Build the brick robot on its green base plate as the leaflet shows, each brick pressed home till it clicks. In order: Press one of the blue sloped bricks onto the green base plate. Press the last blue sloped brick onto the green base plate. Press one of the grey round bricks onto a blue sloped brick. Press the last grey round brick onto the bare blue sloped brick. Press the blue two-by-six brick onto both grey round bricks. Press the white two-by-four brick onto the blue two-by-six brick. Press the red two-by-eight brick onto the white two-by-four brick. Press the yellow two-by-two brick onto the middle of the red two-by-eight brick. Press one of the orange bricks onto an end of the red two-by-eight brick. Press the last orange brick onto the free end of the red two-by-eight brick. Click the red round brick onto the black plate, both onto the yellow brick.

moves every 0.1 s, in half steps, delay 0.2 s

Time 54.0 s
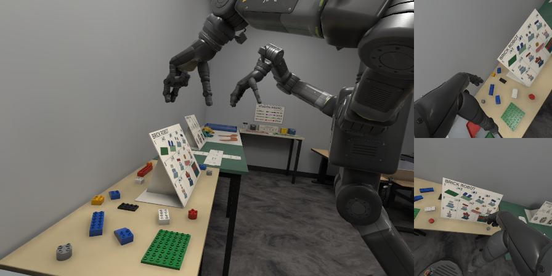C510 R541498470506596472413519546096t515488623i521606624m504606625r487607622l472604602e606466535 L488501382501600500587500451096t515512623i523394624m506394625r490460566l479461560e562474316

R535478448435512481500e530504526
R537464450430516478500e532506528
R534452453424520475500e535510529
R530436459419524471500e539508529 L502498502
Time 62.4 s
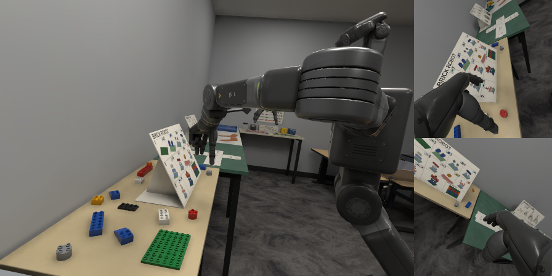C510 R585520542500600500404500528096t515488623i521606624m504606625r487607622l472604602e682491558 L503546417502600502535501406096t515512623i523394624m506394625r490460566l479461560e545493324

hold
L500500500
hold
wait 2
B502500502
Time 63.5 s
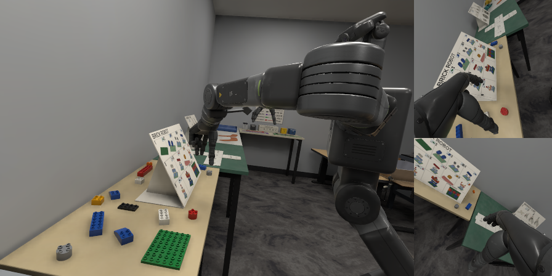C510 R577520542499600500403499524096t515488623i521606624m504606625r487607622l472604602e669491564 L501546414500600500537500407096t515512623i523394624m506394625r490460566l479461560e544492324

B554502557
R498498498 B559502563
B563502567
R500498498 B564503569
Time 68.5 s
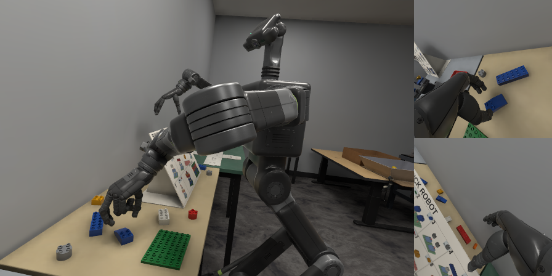C510 R452520513500600500405500468096t515488623i521606624m504606625r487607622l472604602e524490581 L451585379500600500577500564048t515484624i524422625m506422625r490460565l479461560e505509329

hold
hold
hold
hold
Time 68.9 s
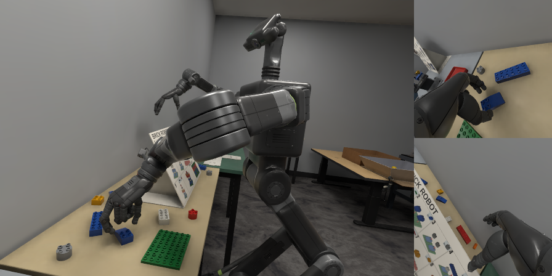C510 R453520514500600500405500468096t515488623i521606624m504606625r487607622l472604602e524490581 L451589379500600500574500567049t515485624i524421625m506421625r490460566l479461560e504511330

hold
L501496498
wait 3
L503510499t500496500i500504500m500504500
L504522499t500495500i500505500m500505500
L504530499t500495500i500505500m500505500
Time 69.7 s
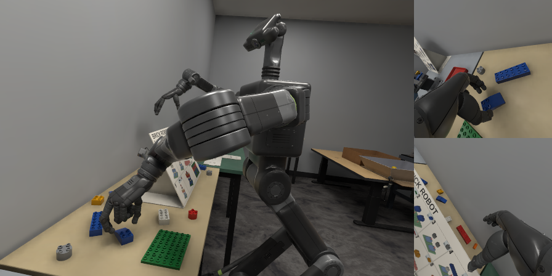C510 R453520514500600500405500468096t515488623i521606624m504606625r487607622l472604602e524490581 L451589379500600500574500567049t515485624i524421625m506421625r490460566l479461560e504511330

L503528499t500496500i500504500m500505500
L503518499500502500500t500496500i500504500m500505500
L500506500t500496500i500504500m500505500
Lt500496500i500504500m500505500
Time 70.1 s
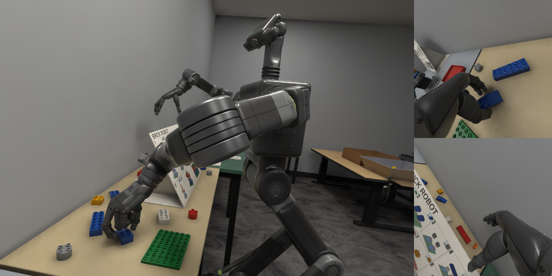C510 R453520514500600500405500468096t515488623i521606624m504606625r487607622l472604602e524490581 L452594379500600500574500567036t515479624i524428625m506428625r490460566l479461560e504515331

Lt500496500i500504500m500505500
Lt499500500i500504500m501500500
L503496499t500499499i499500500m500501499
L503482499500506500500t501484496i499506498m500508497r500500498l500500498
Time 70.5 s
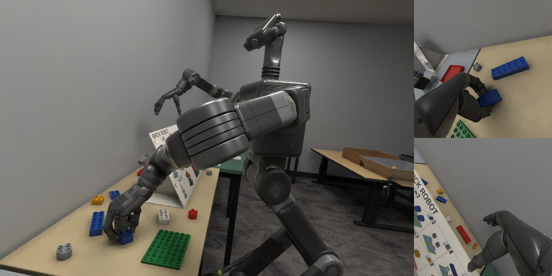C510 R453520514500600500405500468096t515488623i521606624m504606625r487607622l472604602e524490581 L451595379500600500575500566029t515476625i524432625m506433626r490460566l479461560e504515331

L504466499500516500500t503469490i498512496m499515494r500500497l501500497
L511452499500542500500t504461484i498518494m499519492r500500497e532460466
L522448499500566500500i498518494r500500497l501499497e556452451
L532456500500582500500m500519492r500500497e576456443
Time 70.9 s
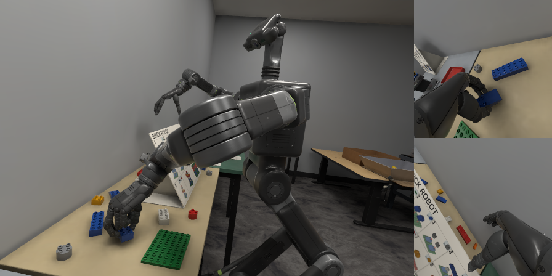C510 R453520514500600500405500468096t515488623i521606624m504606625r487607622l472604602e524490581 L452592379500600500578500562026t515475624i523433625m506433625r490460564l479461558e505513329

L542472501502590501500i498519494r500500497l500500498e587466447
L550486502502594501500r500500497l500500498e592472453
L552492503502594501500
L550496502501588498500m498520491r500499497l500499498
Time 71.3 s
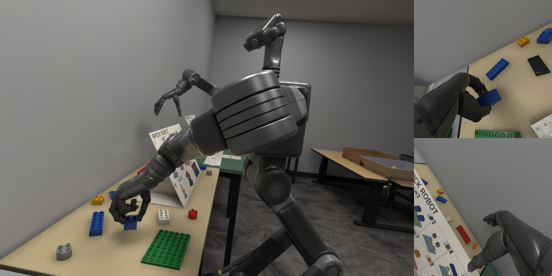C510 R453520513500600500405500468096t515488623i521606624m504606625r487607622l472604602e524490581 L457583379500600499599500514025t516473624i524433625m507433625r490460561l479460555e519504319

L546498503501580498500
L539498503503572499500e526468492
Re501498498 L533500503502560501500r500499499l500499498e507462498
L527498501502552501500e497464501
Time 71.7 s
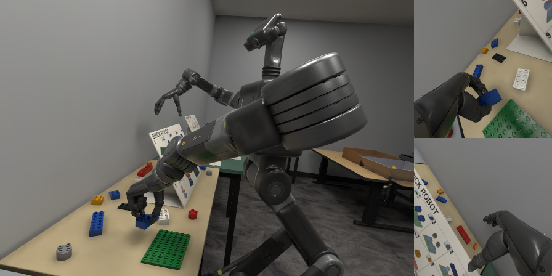C510 R453520513500600500405500468096t515488623i521606624m504606625r487607622l472604602e524490581 L468582380500600499589499454025t516473624i524433625m507433625r490459558l478459553e533499313

Re497510501 L527500501501550498500e499482497
L527500501500552500500r499499499e507500498
L529506501500556500500e509522497
Re500496500 L529504501500558500500e510530495
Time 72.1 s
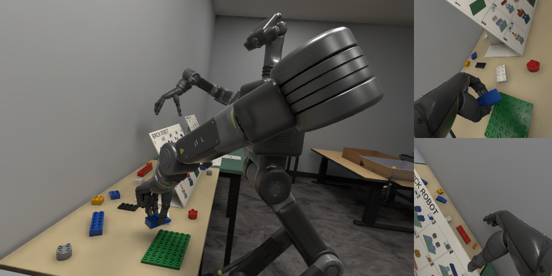C510 R453520513500600500405500468096t515488623i521606624m504606625r487607622l472604602e524491581 L475582380500600500561500421025t516473624i524433625m507433625r490458557l478459551e535494313

L529510501501564498500e498532499
L529520501501574498500e477532507
L524530504502574501500e463524511
L514528503502558501500e462518513
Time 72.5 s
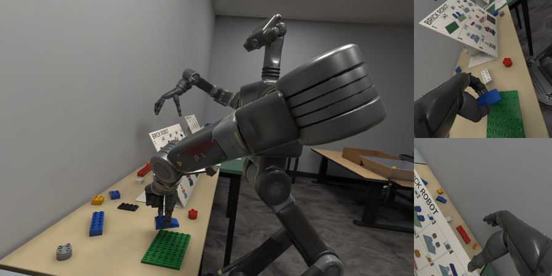C510 R453520513500600500405500468096t515488623i521606624m504606625r487607622l472604602e524491581 L480584380500600499529500404025t516473624i524433625m507433625r490458556l478458551e536498313

L506520500500534500500e471512511
L504508501500516500500e485504506
L502502501
hold
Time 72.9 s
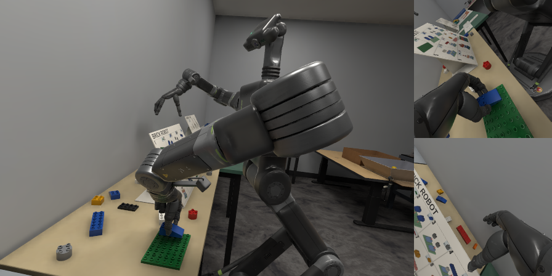C510 R453520513500600500405500468096t515488623i521606624m504606625r487607622l472604602e524490581 L483589381500600500488500401025t516473624i524433625m507433625r490458556l478458551e528502315

hold
L501504498500502500500
L501510498500504500500
L503512499
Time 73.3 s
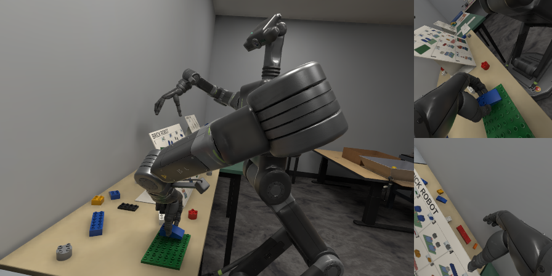C510 R453520513500600500405500468096t515488623i521606624m504606625r487607622l472604602e524490581 L483589381500600500487500401025t516473624i524433625m507433625r490458556l478458551e528502315

L500510500
L500510500
L500510500
L500512500
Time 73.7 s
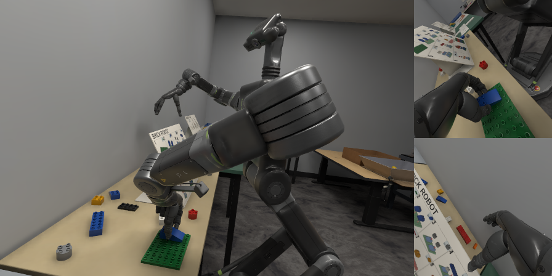C510 R453520513500600500405500468096t515488623i521606624m504606625r487607622l472604602e524490581 L484592380500600500485500401025t516473624i524433625m507433625r490458556l478458551e527503315

L500518500
L500524500
L500530500
L501534498
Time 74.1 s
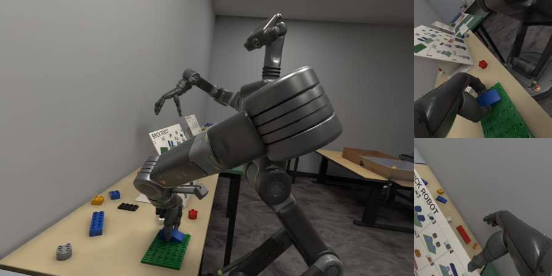C510 R453520513500600500405500468096t515488623i521606624m504606625r487607622l472604602e524490581 L484593381500600501485501401025t516474624i524434625m507434625r490458556l478458551e527504316

L501538498
Lt504461484i498516495m499517494r500499500
hold
hold
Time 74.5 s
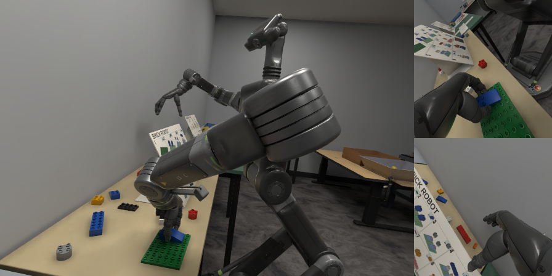C510 R453520514500600500405500468096t515488623i521606624m504606625r487607622l472604602e524490581 L483594381499600501485500401025t516476624i523436624m507436623r490458556l478458551e526505316

hold
L502526494t501479494i499508498m499508498
L502522494t499500500i500501500m500501500
L502514494t500501500i500499500m500499500
L501506496t500502500i500499500m500499500
L501502496t500502500i500498500m500499500
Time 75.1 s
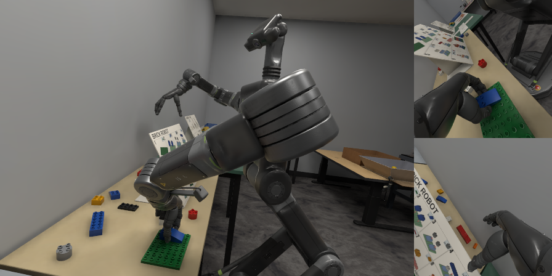C510 R453520514500600500405500469096t515488623i521606624m504606625r487607622l472604602e524490581 L483594381499600500485500401027t516477624i524435625m508435623r490457556l478458551e526505316

L501498496t500503500i500497500m500498500
L501496498t500505501i500494501m499494501r500502503l500501503
L502494501t500503501i500493501m499493502r500503504
L502492501t499500500i500496500m499496501r500502506l501502506
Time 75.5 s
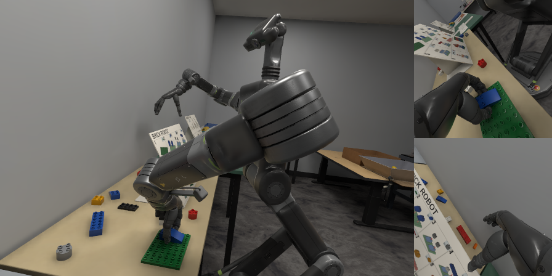C510 R453520513500600500405500468096t515488623i521606624m504606625r487607622l472604602e524491581 L483594381500600500485500401033t516480624i524432625m508432623r490457556l478459551e526505316

L500490500m499499501r500500504
L498490499r500500502l500500503
L500492500t500499500r500500502l500500502
Lr500500502
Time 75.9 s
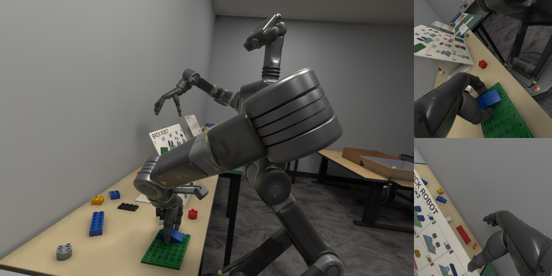C510 R453520513500600500405500468096t515488623i521606624m504606625r487607622l472604602e524490581 L483592381500600500485500401039t515481624i524427625m506427625r490460563l478461557e527504315

Lr500500502
Lr500500502l501500501
hold
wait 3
L500500500
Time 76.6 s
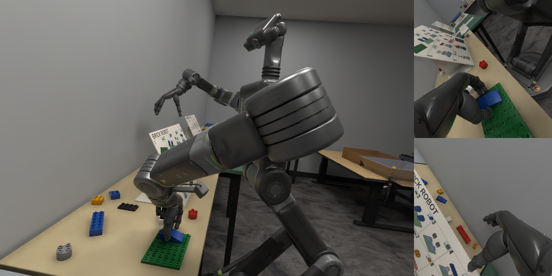C510 R453520513500600500405500468096t515488623i521606624m504606625r487607622l472604602e524490581 L484592381500600500485500401038t515480624i524427625m506427625r490460566l479461559e527504315

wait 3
Lt500495501i500504501m500506500
L500500500t500490501i500510501m500511500
Lt500488500i500512500m500512500
Lt500493498i499504499m500503499
Lt502478493i498507497m499508495r500500498l500500498
L501502498t504464485i497514494m499515492r500500497
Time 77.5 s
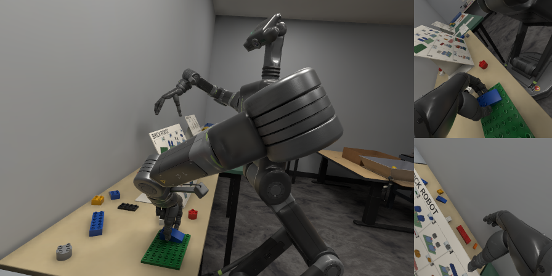C510 R453520513500600500405500468096t515488623i521606624m504606625r487607622l472604602e524490581 L484592381500600501485500401028t515476626i525433626m506433627r490460566l479461559e527504315

Lt504462483i498518493m499518491r500500497l501500497
L500500500t504462483i498520493m499520491r500500497
Lt504463484r500500497l501499498
Lr500500497l500500498
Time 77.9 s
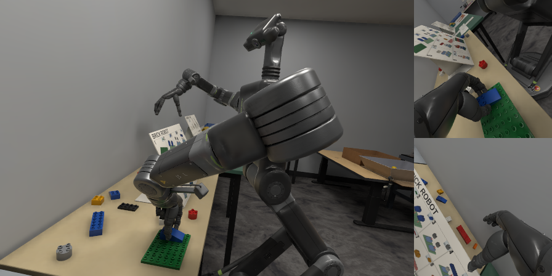C510 R453520513500600500405500468096t515488623i521606624m504606625r487607622l472604602e524490581 L484592381500600500485500401025t515473624i524432625m506433625r490460563l479461557e527504315

Lr500500497l500500498
hold
Lr500499497l500499498
hold
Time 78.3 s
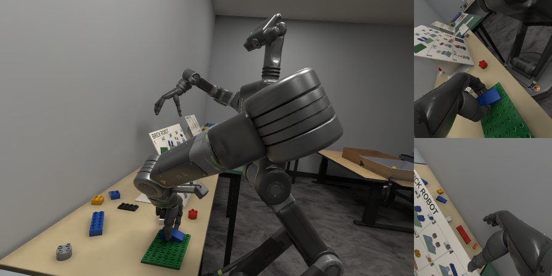C510 R453520513500600500405500468096t515488623i521606624m504606625r487607622l472604602e524490581 L484592381500600500485500401025t515473624i524433625m505433625r490460559l479460554e527504315

hold
L500496500t503462483r500499499l500499499
L500494500
L500494500500502500500
L500496500500504500500r499499499l500499499
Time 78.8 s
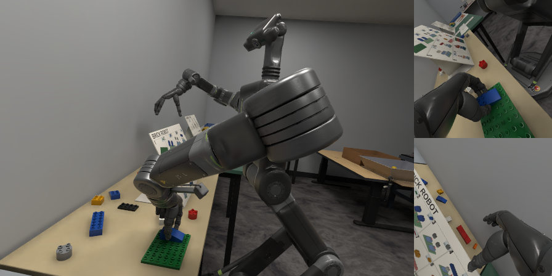C510 R453520513500600500405500468096t515488623i521606624m504606625r487607622l472604602e524490581 L484592381500600500485500401025t515473624i524432625m505433625r490459557l478459552e527504315

L500500500
L500502500
L500506500
L500510500
